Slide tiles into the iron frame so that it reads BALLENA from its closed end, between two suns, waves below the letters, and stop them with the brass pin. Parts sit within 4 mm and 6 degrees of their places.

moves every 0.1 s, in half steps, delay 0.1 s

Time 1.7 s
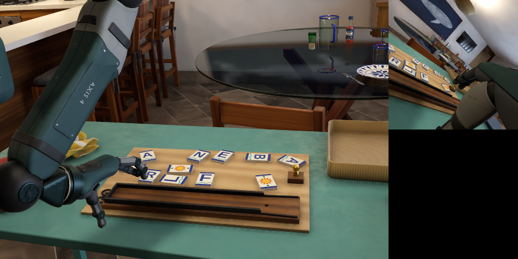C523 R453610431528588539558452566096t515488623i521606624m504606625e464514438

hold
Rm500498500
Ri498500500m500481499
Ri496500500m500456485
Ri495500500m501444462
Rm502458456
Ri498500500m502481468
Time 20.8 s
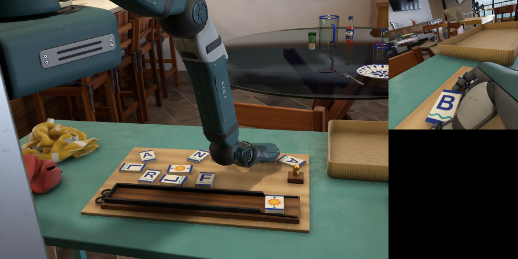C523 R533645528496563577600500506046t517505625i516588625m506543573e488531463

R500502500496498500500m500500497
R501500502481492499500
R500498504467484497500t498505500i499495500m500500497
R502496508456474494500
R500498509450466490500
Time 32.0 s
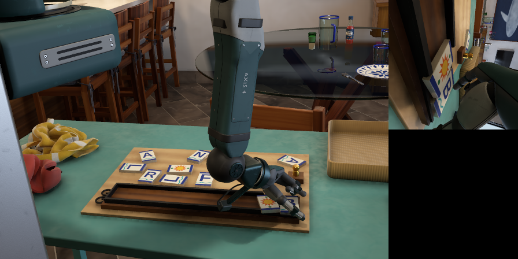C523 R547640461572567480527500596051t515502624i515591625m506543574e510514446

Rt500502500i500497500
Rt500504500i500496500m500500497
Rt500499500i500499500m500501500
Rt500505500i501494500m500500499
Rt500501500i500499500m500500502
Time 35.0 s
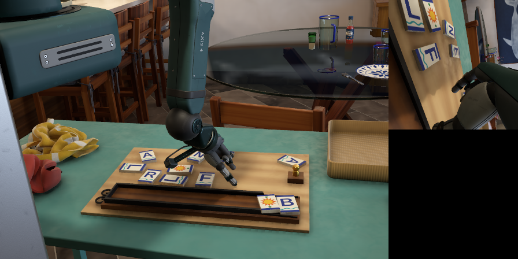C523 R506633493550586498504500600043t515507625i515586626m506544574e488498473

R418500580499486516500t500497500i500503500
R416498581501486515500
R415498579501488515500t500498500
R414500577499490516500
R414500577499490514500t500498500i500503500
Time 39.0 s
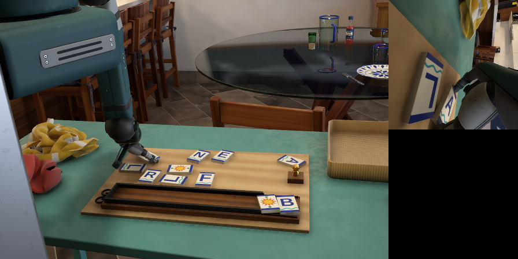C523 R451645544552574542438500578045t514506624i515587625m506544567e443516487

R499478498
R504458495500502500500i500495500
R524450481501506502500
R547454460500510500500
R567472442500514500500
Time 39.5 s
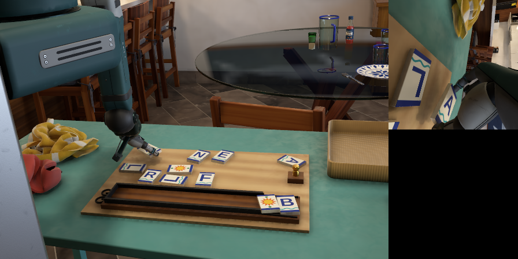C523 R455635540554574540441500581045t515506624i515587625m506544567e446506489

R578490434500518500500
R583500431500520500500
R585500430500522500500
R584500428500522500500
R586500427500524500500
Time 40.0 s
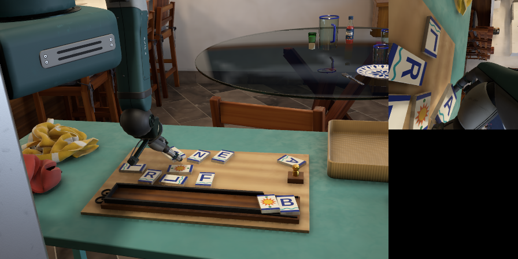C523 R476634522560575529456500590045t515506624i515587625m506544567e461504486

R586500427499524498500
R585500430499524498500
R585500430500526500500
R584502428500526500500
R586502427499526498500
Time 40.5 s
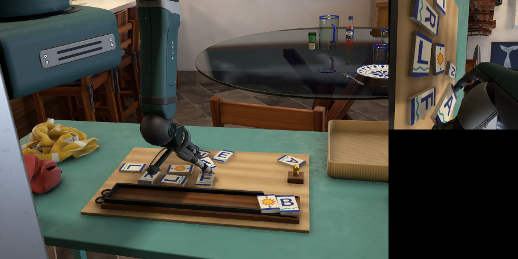C523 R497634503565575515478500598045t515506624i515587625m506544567e479505479

R586500427499528498500
R584498428500528500500
R584500428500528500500
R587500429499528498500
R585500430499528498500
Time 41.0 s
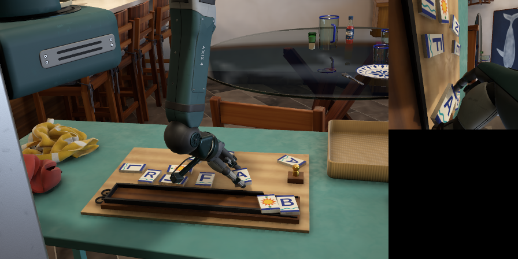C523 R519634484567574498503500600045t515506624i515587625m506544567e496505466

R584498428500528500500t499505500
R584500428500528500500
R581500430499526498500
R575502436499522498500
R555510450500516500500
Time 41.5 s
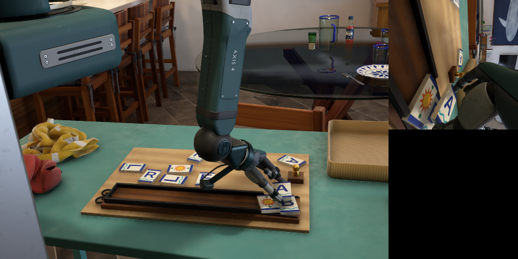C523 R540634466565574483526500597045t515506624i515587625m506544567e509505451

R533516469500510500500
R515510485
R506502494500502500500
R501500497
hold
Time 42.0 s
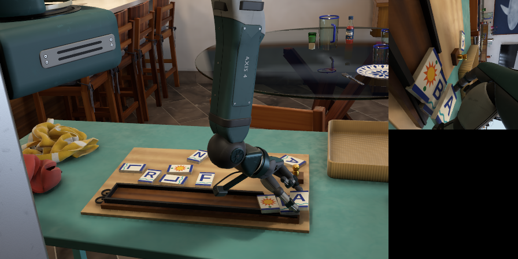C523 R545637462564574480531500595045t515506624i515587625m506544567e511507447

R498502501499498498500
R496512500497494490500
R492522502494490485500
R482520505495488487500
R474514507497490490500
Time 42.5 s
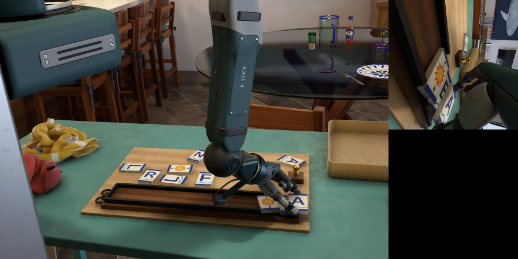C523 R543640462570569482525500597045t513506624i515587625m506544567e509513448

R470508507499492494500
R467506506499494498500t503505501
R465506507498494501500
R465504507499494503500
R466502504498494501500
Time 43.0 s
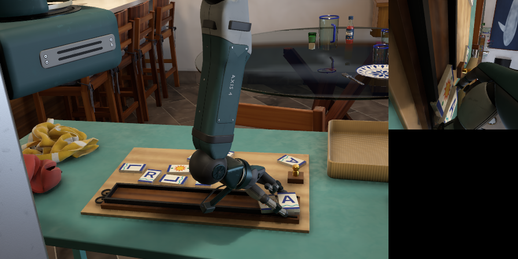C523 R535641464573567486519500598046t514506625i514588625m506544567e506515451

R471502504500494500500
R481502503t500504500
Ri501495500
hold
Rt501503499
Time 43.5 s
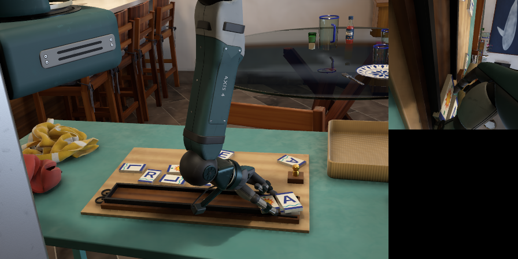C523 R531641465574566488516500599039t514510624i514583625m506544567e505516453

R500500500500500500500i501495500
Rt501504500
Rt501505500i501494500
hold
Ri501496500
Rt500502500i500499500
Rt500499500i500501500
Rt500497500i500504500
Rt500495500i500506500
Rt501486500i501515500m500500503
Ri502515500m500500505
Rt501492500i502510500m500500505
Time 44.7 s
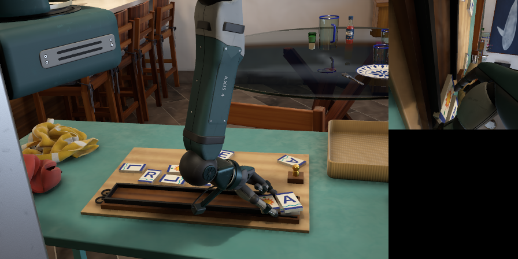C523 R531641465574566488516500599057t514499625i514597625m506544570e505516453

R500498500i501500500m500500504
R500488500
R502476499t500501500i500497500m500500502
R517474498499504503500
R534480496500508504500
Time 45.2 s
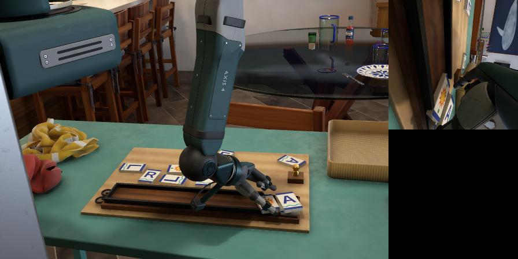C523 R533637465573567487517500598058t515497625i515596625m506544574e506512453

R539490493501510506500
R533494494500508504500
R520498496
R508500498500502500500
R502500499
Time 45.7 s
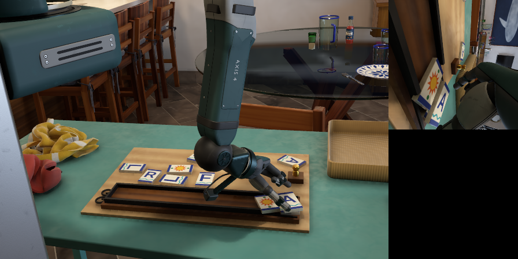C523 R539635464570569483523500597058t515497625i515596625m506544574e509508450

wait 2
R501506502501500502500
R501516502
R501518502
R500514500
R500508500
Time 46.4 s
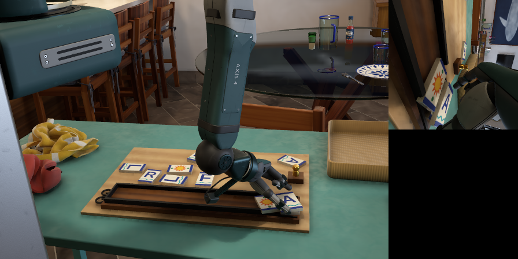C523 R540638464570570483523500597058t515497625i515596625m506544574e508511450

hold
hold
Rt501503500i500496500
Rt501511500i500487500
Rt500511500i500487500
Rt500511500i500495500
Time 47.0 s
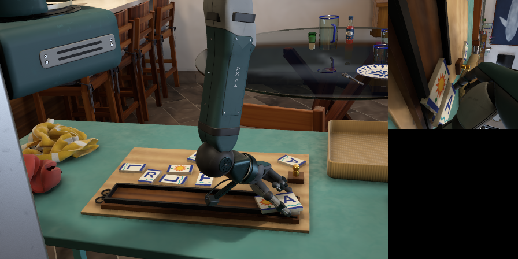C523 R539639464570570483523500597049t516503625i515589625m506544574e508512450

Rt500501500m500500499
Rt500501500i500497500m500500497
Rt500503500i500492500
Rm500500497
R500498500t499506500i500494500m500500497
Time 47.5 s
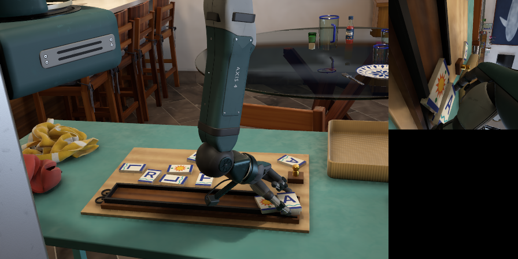C523 R539639464570570483523500597048t516503624i515588625m506544572e508512450

R497484504m500500497
R495468512501498502500m500500497
R487470536501492502500
R479486563501486502500
R472496580500482504500
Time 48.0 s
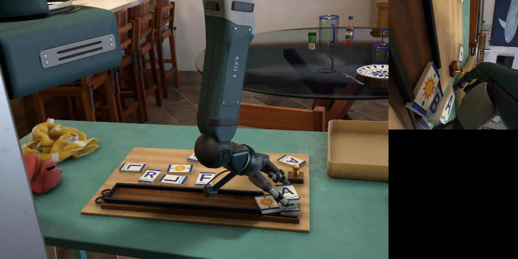C523 R538634469570570486519500598047t515504624i515588625m506544568e506506455

R472498587500482504500
R469498587501484506500
R469500587501484506500
R470504584501484506500
R471512578501486506500
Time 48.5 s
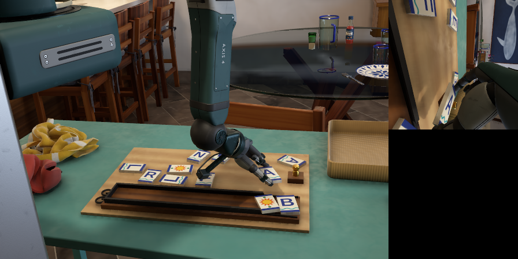C523 R530634494568574498503500600047t515504624i515588625m506544567e496504466

R480524556501492506500
R488532529501498506500
R495524512501502506500
R497510504
R498502501500500500500
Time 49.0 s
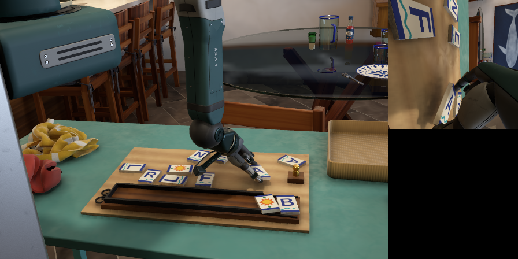C523 R527640502564577500500500600047t515504624i515588625m506544567e493509468

hold
hold
R498508501
R497520499
R497524499
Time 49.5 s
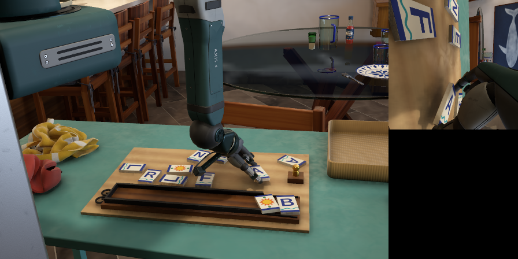C523 R527641502564577500500500600047t515504624i515588625m506544567e492511468

R500518500
R501508502500506509500
R503500501500514521500
R505498502502522529500t502505501
R505498502503528532500
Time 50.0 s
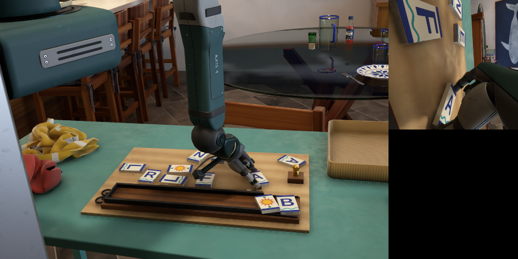C523 R527644502554584495509500600047t514504624i515588625m506544567e493511468

R505498502505528531500
R505498502504524525500t502504500i500496500
R503500501502516517500t501502500i500498500
Rt500499500i500501500
Rt499497500i500503500
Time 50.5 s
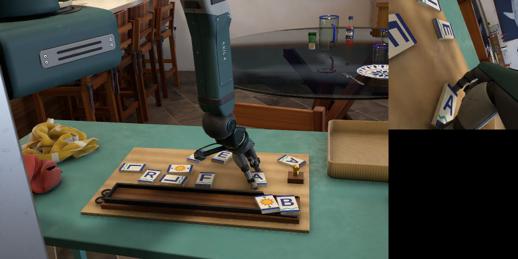C523 R527644502536593490526500597048t514503624i515588625m506544567e494507467

Rt499495500i500505500
Rt500494500i500509500m500500503
Rt501498500i501510500m500500505
Ri501508500m500500505
R502498499t501501500i501504500m500500504
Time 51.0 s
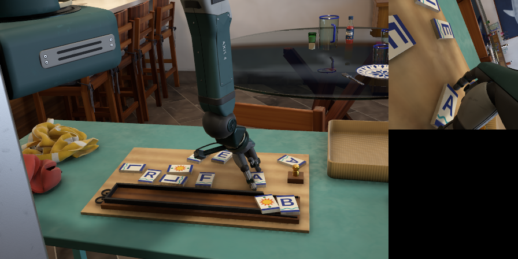C523 R527644502536593490526500596058t514498624i515597625m506544571e494507467

R502484499500496496500t501500500i501500500
R499466498498492492500t501504500i500493501m500500501
R499454485498490488500i500492501m500500497
R497452465496488484500t500499500i499498500m500500501
R498468440496490480500t500497500i500501500m500500501
